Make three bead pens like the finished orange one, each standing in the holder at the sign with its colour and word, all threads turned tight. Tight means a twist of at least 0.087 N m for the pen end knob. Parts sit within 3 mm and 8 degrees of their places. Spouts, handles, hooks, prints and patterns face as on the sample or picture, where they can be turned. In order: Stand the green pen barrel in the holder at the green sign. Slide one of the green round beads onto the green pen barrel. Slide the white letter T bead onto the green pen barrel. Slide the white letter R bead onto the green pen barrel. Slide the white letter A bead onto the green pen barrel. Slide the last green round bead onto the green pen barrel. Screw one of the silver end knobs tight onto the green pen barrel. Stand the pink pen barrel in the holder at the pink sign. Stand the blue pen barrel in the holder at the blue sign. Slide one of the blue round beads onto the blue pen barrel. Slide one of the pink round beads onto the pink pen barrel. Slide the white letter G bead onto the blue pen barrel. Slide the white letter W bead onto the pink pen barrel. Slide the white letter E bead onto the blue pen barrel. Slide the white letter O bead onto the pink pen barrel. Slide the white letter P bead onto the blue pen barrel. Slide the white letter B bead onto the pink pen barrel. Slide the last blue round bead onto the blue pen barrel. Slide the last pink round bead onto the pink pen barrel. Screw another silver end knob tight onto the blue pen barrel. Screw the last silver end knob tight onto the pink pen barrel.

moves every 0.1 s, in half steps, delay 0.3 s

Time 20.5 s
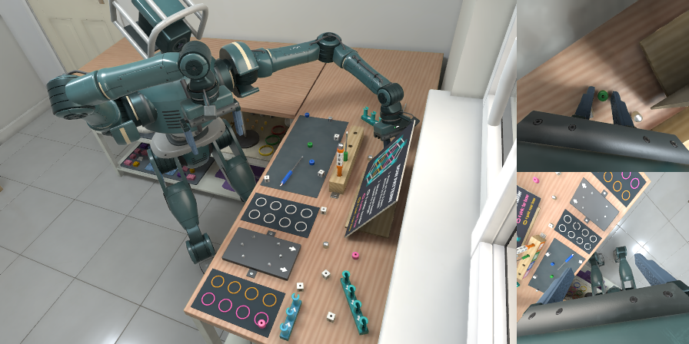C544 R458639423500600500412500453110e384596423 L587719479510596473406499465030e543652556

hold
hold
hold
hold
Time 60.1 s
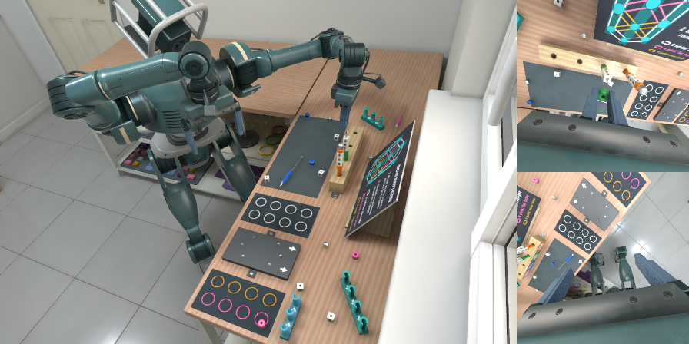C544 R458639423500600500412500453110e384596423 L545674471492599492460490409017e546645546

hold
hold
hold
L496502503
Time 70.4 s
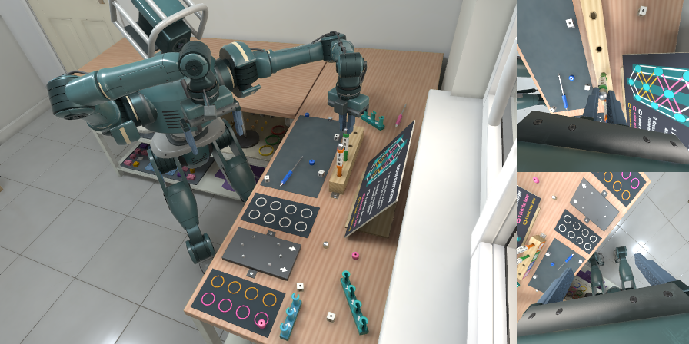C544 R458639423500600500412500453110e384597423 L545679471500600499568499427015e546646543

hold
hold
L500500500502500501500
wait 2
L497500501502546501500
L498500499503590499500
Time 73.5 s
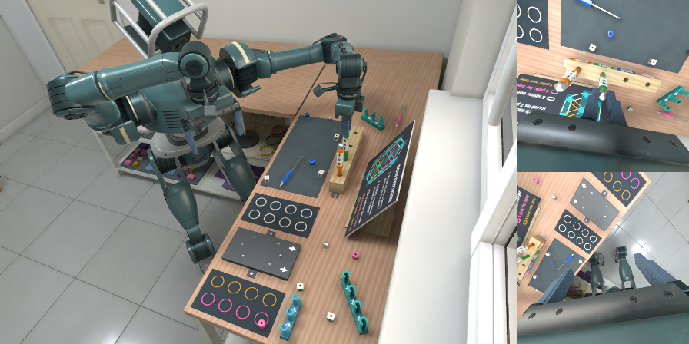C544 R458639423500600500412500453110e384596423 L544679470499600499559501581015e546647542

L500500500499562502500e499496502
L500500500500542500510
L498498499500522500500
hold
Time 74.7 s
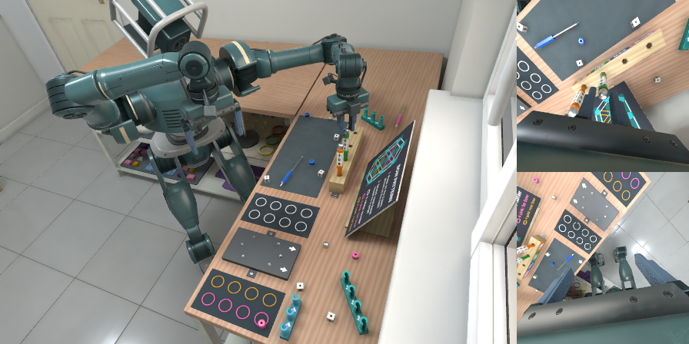C544 R458639423500600500412500453110e384596423 L544679470499600499590501543025e546648542

L500500500500386500500
L500500500500388500500
L500500500500386500500
L500500500500386500500
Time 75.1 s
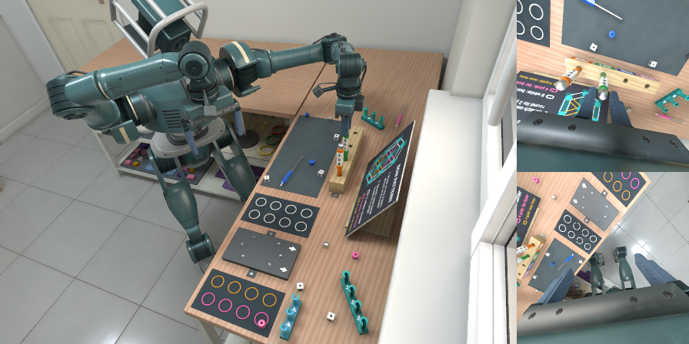C544 R458639423500600500412500453110e384596423 L544679470499600499528501596025e546647542

L502500501500388500500e498496504
L502500501500388500500
L500500500500386500500
L500502500500388500500
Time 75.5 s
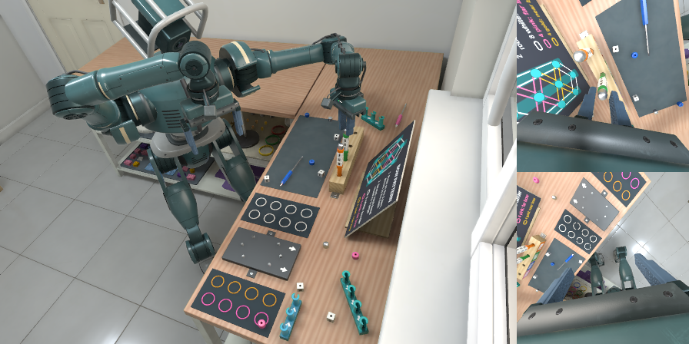C544 R458639423500600500412500453110e384596423 L544679470500600499439501579025e546647542

L500500500500388500500
Re500502500 L500500500500386500500e500494500
L500500500500388500500
L500500500500388500500
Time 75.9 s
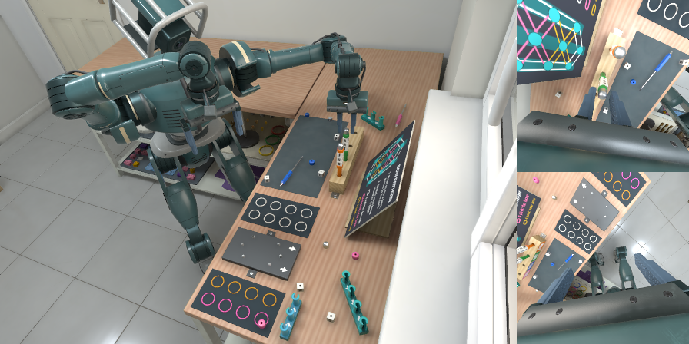C544 R458639423500600500412500453110e384596423 L544679470501600499400501508025e546647542

L500500500500386500500
L500500500500388500500
L500500500500388500500
L500500500500386500500e499496502
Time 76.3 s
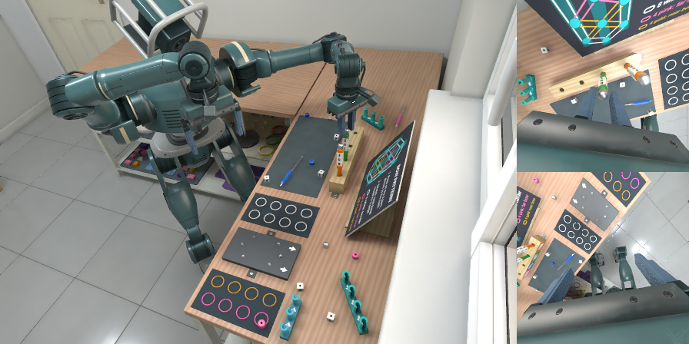C544 R458639423500600500412500453110e384596423 L544679470501600500428500431025e546647542

L500500500500386500500
L500500500498386499500
L500500500498386499500
L500500500500388500500
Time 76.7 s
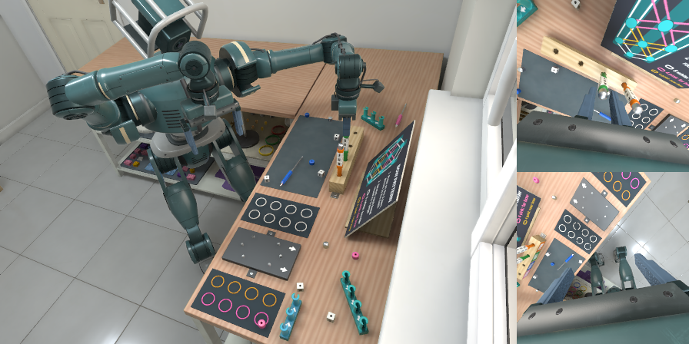C544 R458639423500600500412500453110e384596423 L544679470500600501503500400025e546646542

L500500500500400500500e498496504
L498500499500416500500
L500498500500436500500
L500500500500458500475
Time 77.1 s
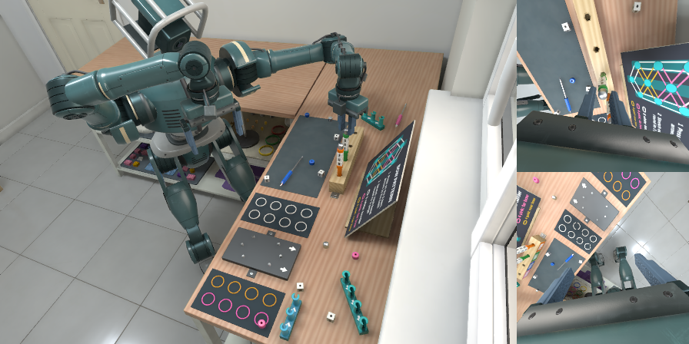C544 R458639423500600500412500453110e384596423 L544679470500600500575501434025e546646542

L500500500500478500500
hold
hold
hold
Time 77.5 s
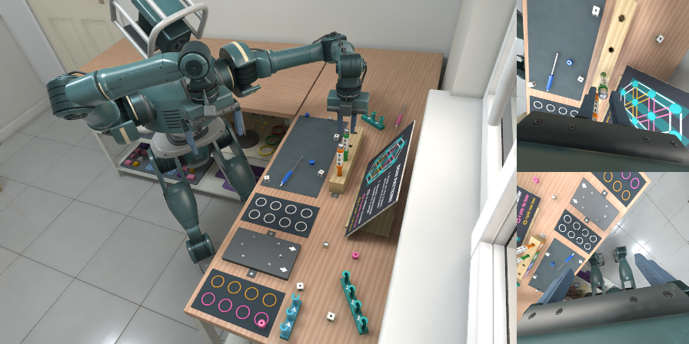C544 R458639423500600500412500453110e384597423 L544679470499600500596501471021e546646542

hold
L500500500500546500500
L500500500498594499500
L500500500498612499500
L500500500500612500500e498494504
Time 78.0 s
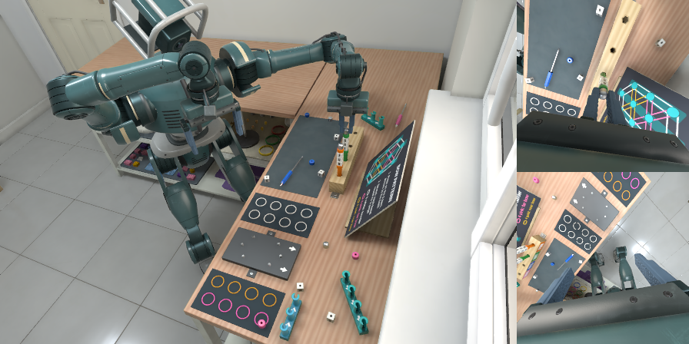C544 R458639423500600500412500453110e384597423 L544679470499600500595501468015e546646542

L500500500500612500500
L500500500500612500500
L501500498500614500500
L501500498500614500500
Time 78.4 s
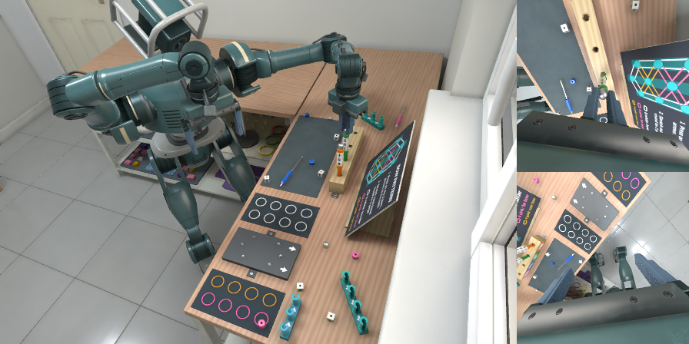C544 R458639423500600500412500453110e384597423 L544679470500600500542500409015e546646542

L500500500500612500500
L500500500500612500500
L500500500500612500500
L500500500500614500500e498496504
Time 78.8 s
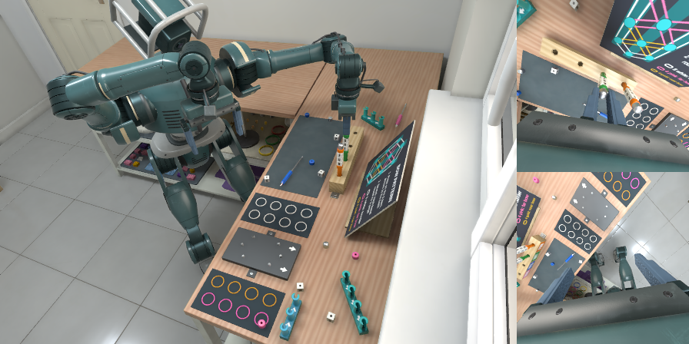C544 R458639423500600500412500453110e384597423 L544679470501600500460500408015e546647542

L500500500500616500500
L500500500500614500500
L500500500500612500500
L500500500500614500500
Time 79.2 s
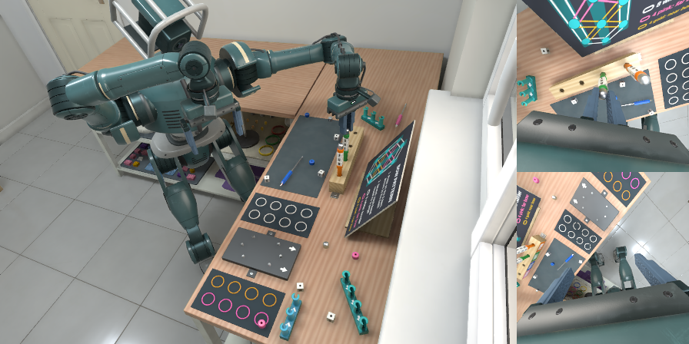C544 R458639423500600500412500453110e384597423 L544679470501600499405501468015e546646543

L500500500500616500500
L500500500500612500500
L498500499501614498500e498496499
L498500499501614498500
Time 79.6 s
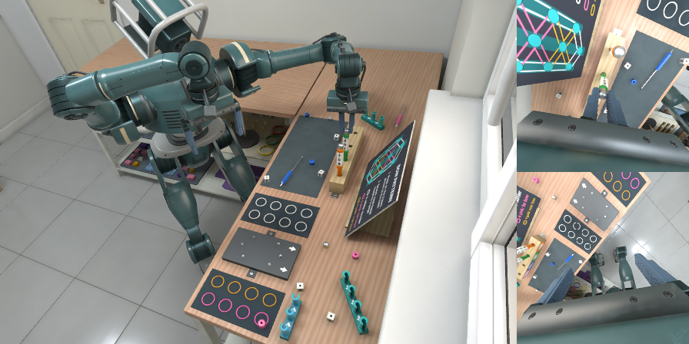C544 R458639423500600500412500453110e384597423 L545679470500600498413501549015e546647543

L500500500500612500500
L500500500500612500500
L500500500500614500500
L500500500500616500500
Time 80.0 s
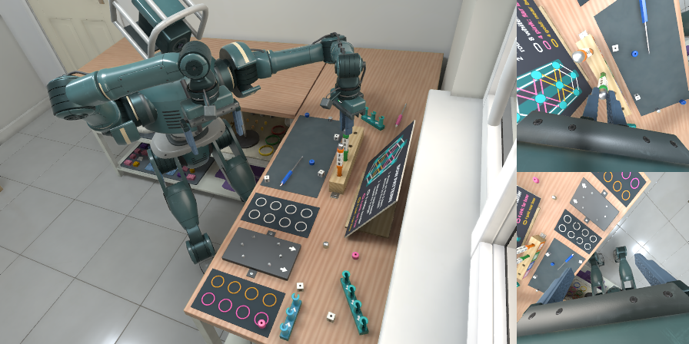C544 R458639423500600500412500453110e384597423 L544679470500600498479502598015e546647543

L500500500500614500500e499498502
L500500500500610500500
L500500500500598500500
L500500500500586500500
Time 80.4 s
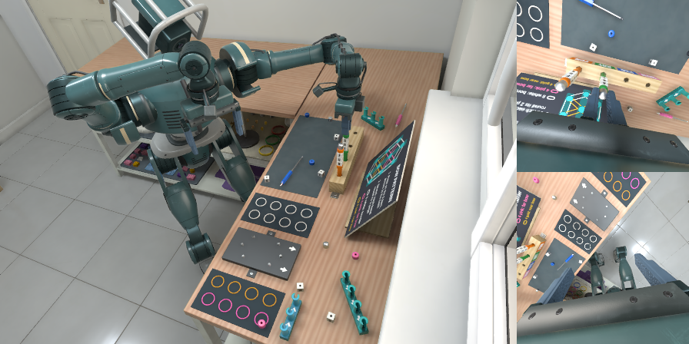C544 R458639423500600500412500453110e384597423 L544679470499600499550502587015e546648542

L500500500500564500500
L500500500500544500510
L500500500500522500500
hold
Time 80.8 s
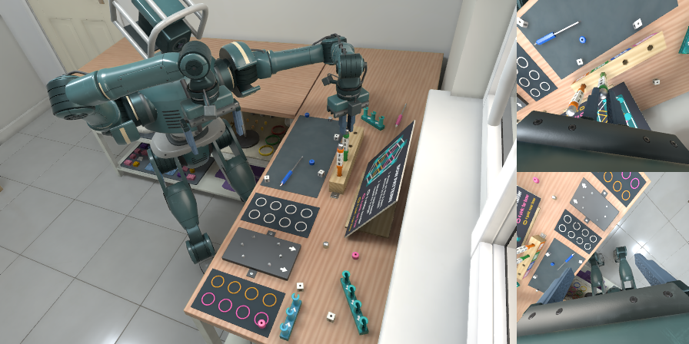C544 R458639423500600500412500453110e384597423 L544679470499600499597501525015e546648542

hold
L500500500500492500500
L500500500500454500500
L500500500498412499500e498494504
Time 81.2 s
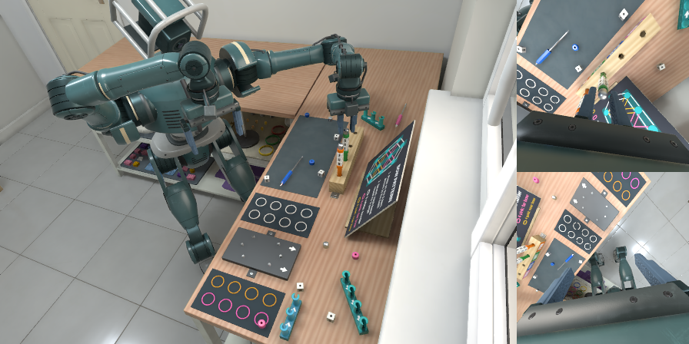C544 R458639423500600500412500453110e384597423 L544679470499600500599501510025e546648542

L500500500498390499500
L500498500500388500500
L500500500500388500500
L501500498500386500500
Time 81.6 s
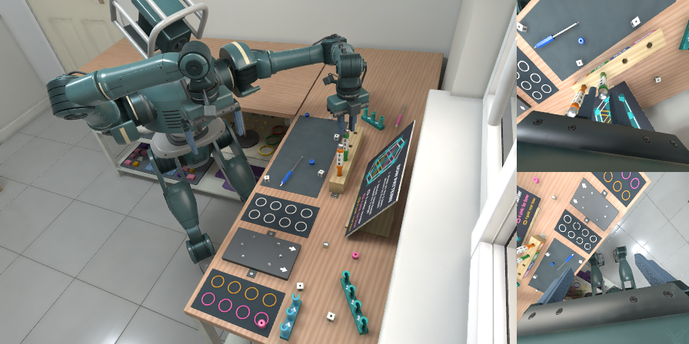C544 R458639423500600500412500453110e384596423 L544679470499600499591501542025e546648542

Re500502500 L500500500499388502500e499494502
L500500500499388502500
L500500500500386500500
L500500500500386500500
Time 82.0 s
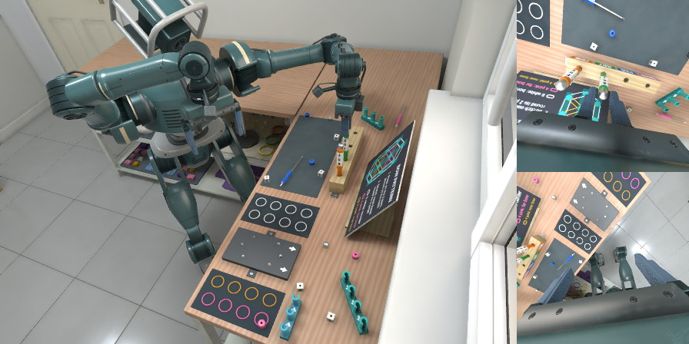C544 R458639423500600500412500453110e384596423 L544679470500600498519502598025e546647542

L500500500500388500500
L500500500500386500500
Re500502500 L500500500499386502500e499494502
L500500500499388502500
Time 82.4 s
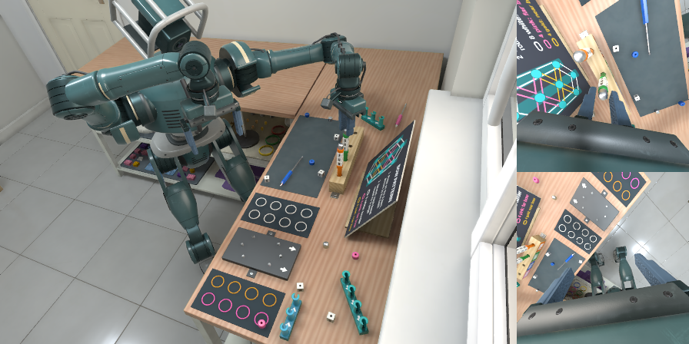C544 R458639423500600500412500453110e384596423 L544679470501600498440502580025e546647542

L502500501500386500500
L500500500500388500500
L500500500500388500500
L500500500500388500500
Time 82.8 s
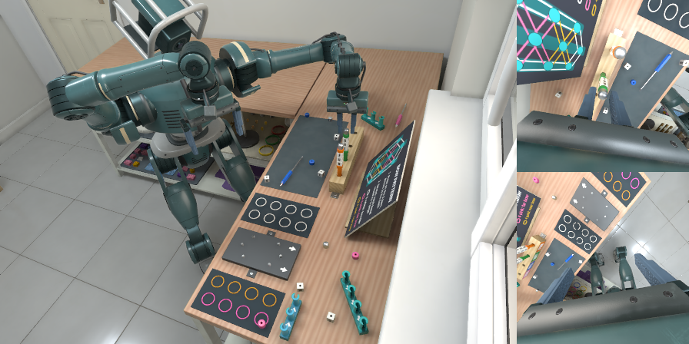C544 R458639423500600500412500453110e384597423 L544679470501600499400501508025e546647542

L500500500500386500500e499496502
L500500500499386502500
L500500500499386502500
L500500500500388500500
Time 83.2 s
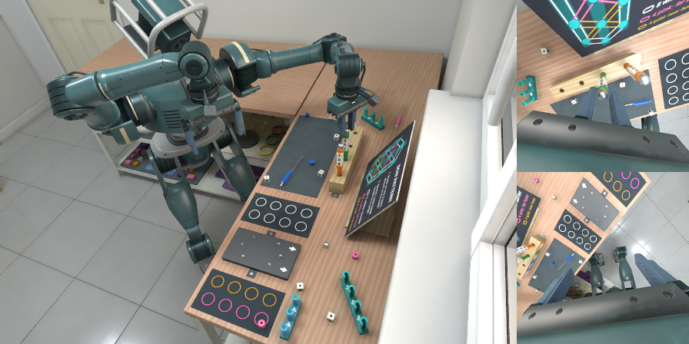C544 R458639423500600500412500453110e384597423 L545679470501600500427501432025e546647542

L500500500500386500500
L499500502500386500500
L499500502500386500500e498494504
L500500500500390500500
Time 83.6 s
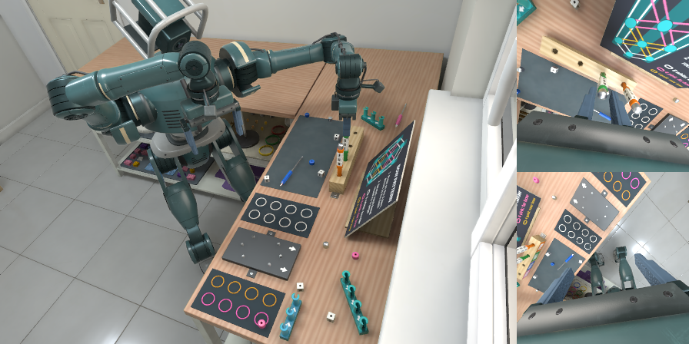C544 R458639423500600500412500453110e384597423 L544679470500600500502500400025e546647542

L500500500498400499500
L500500500500416500500
L500500500500436500500
L498500499500456500475
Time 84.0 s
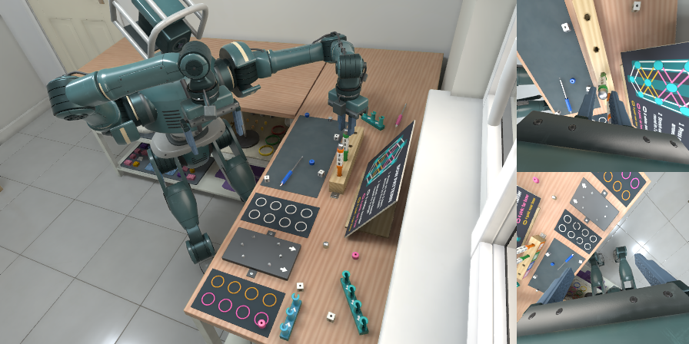C544 R458639423500600500412500453110e384597423 L544679470500600500569500427025e546646542

L500500500500478500500
hold
hold
hold
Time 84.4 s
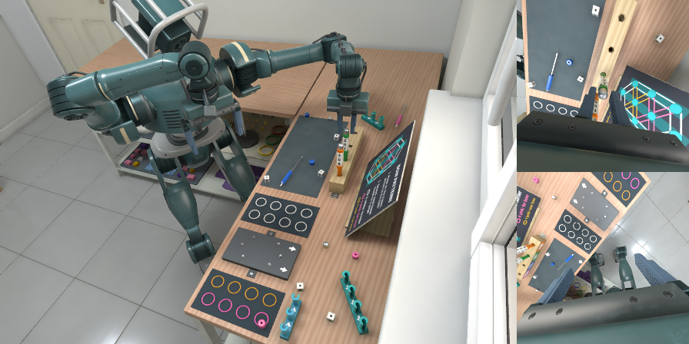C544 R458639423500600500412500453110e384597423 L544679470500600500596500471017e546646542

hold
L500500500500546500500
L500500500500594500500
L500500500500612500500e499498502
L500500500498612499500
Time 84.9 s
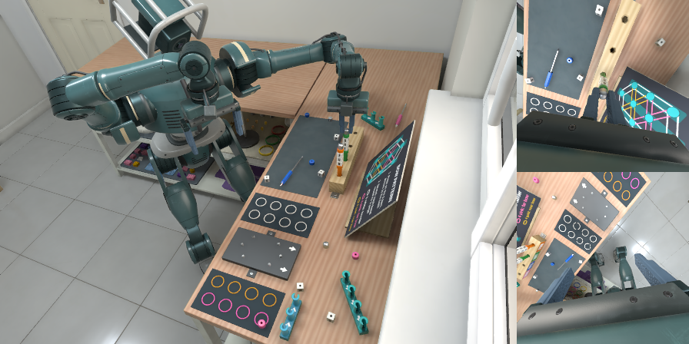C544 R458639423500600500412500453110e384597423 L544679470499600500595500468015e546646542

L500500500498614499500
L500500500501614498500
L501500498501614498500
L501500498500612500500e499498502
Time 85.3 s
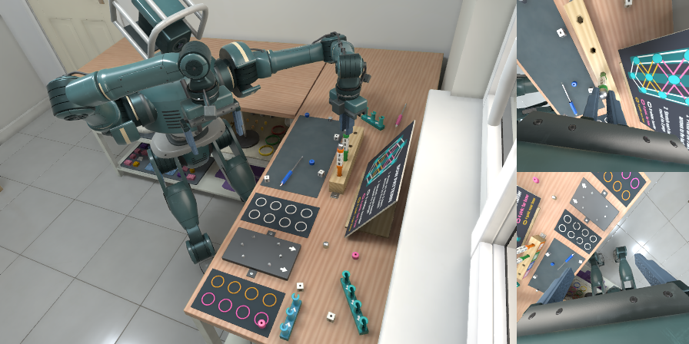C544 R458639423500600500412500453110e384597423 L544679470500600499532499405015e546646542

L501500498500612500500
L500500500500612500500
L500500500500614500500
L500500500498614499500
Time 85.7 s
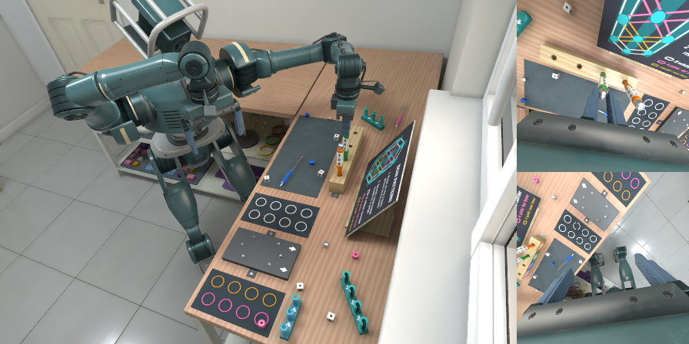C544 R458639423500600500412500453110e384597423 L545679470501600500451500413015e546646542

L500500500498612499500e498496504
L501500498501612498500
L501500498501612498500
L501500498500612500500
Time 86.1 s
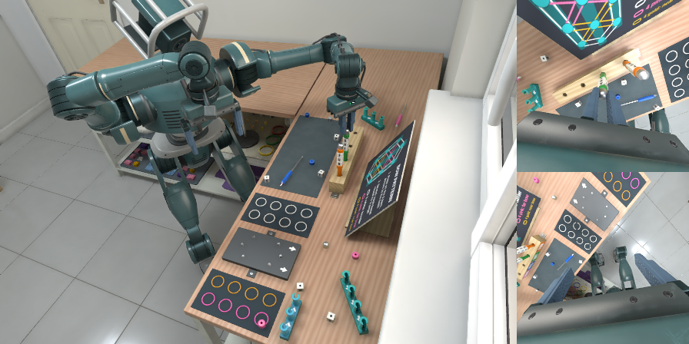C544 R458639423500600500412500453110e384597423 L544679470501600499402501479015e546647543

L500500500500612500500
L500500500498614499500
L500500500498614499500e498496504
L500500500500614500500
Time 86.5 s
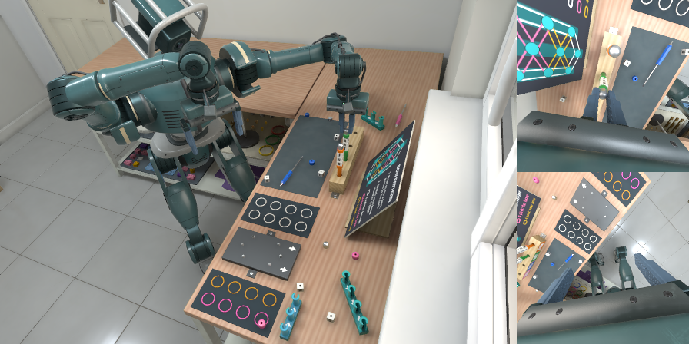C544 R458639423500600500412500453110e384597423 L545679470500600499419501558015e546647542

L500500500501614498500
L498500499501614498500
L500500500500612500500
L500500500500612500500
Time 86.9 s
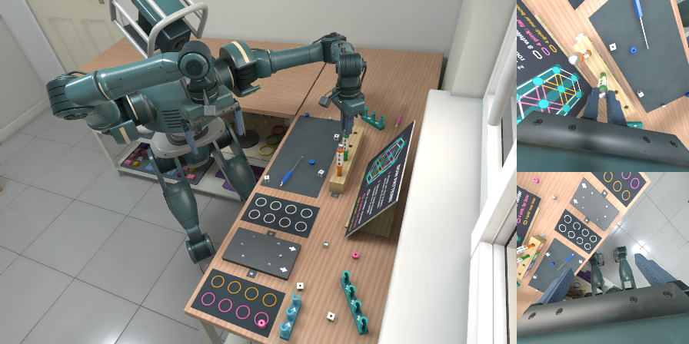C544 R458639423500600500412500453110e384596422 L545679470500600498490502599015e546647543

Re500502500 L500500500500614500500e499496502
L500500500500612500500
L500500500500600500500
L500500500500586500500
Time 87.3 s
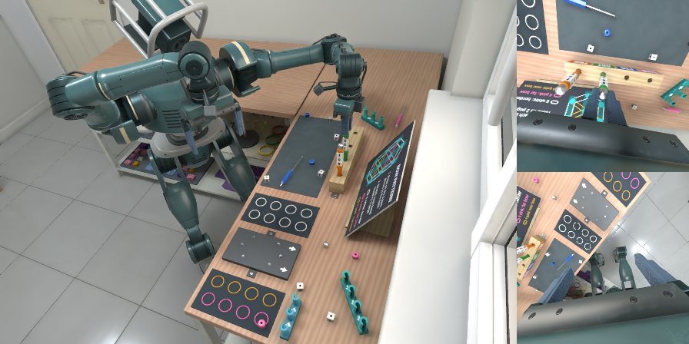C544 R458639423500600500412500453110e384597422 L544679470499600499567501574015e546647542

L500500500498564499500
L500500500498544499510
L500500500500522500500
hold
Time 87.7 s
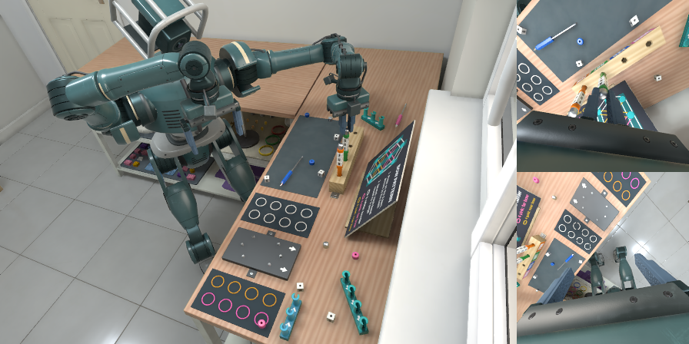C544 R458639423500600500412500453110e384597422 L544679470499600499598501520015e546648542

hold
L500500500500492500500
L500500500500454500500
L500500500500412500500
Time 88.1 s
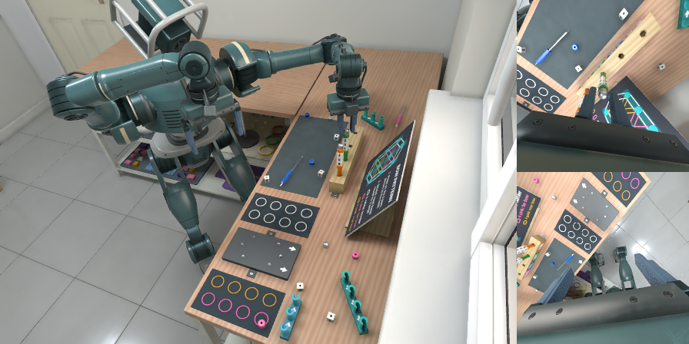C544 R458639423500600500412500453110e384597422 L544679470499600499599501510025e546648542

L500500500500390500500e498496504
L500500500500386500500
L500498500498386499500
L500500500500386500500
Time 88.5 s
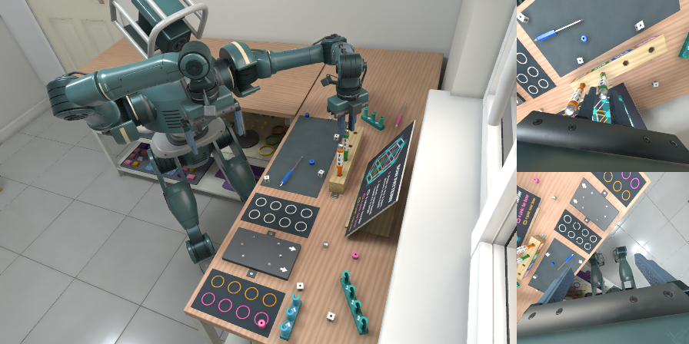C544 R458639423500600500412500452110e384597422 L544679470499600499580501560025e546648542

L500500500499388502500
Re500502500 L501500498499386502500e499494502
L500500500500386500500
L500500500500386500500
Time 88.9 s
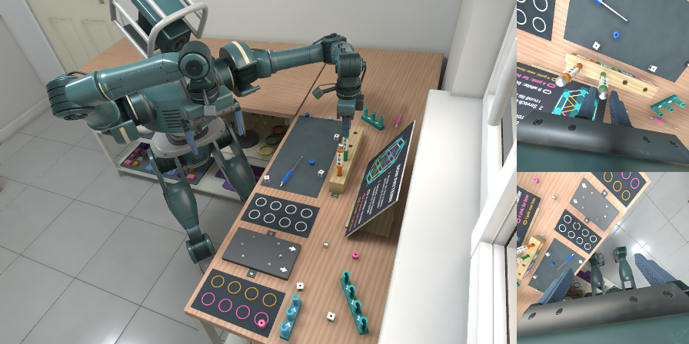C544 R458639423500600500412500453110e384597422 L544679470500600498509502600025e546648542

L500500500500386500500
L500500500500388500500
L500500500499388502500
L500500500499388502500
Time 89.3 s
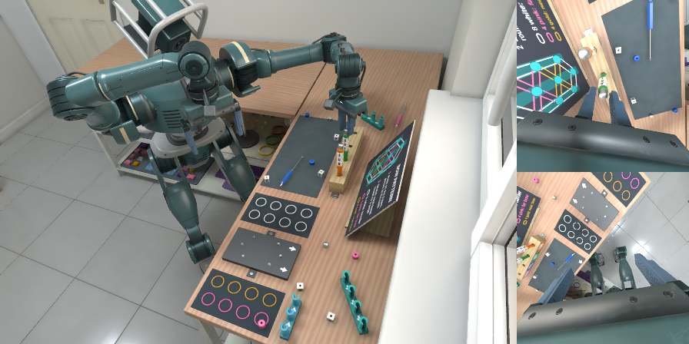C544 R458639423500600500412500453110e384597422 L545679470501600498431502572025e546647543

Re500502500 L502500501500388500500e500494500
L500500500500386500500
L500498500499386502500
L500500500499386502500
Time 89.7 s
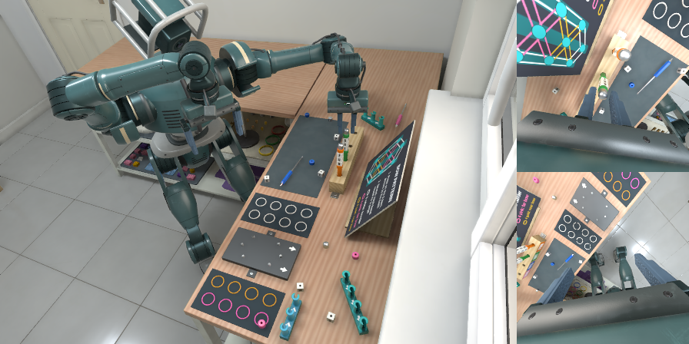C544 R458639423500600500412500453110e384597422 L545679470501600499400501498025e546647542

L500500500500386500500
L500500500500388500500
L500500500500388500500e499494502
L500502500500386500500
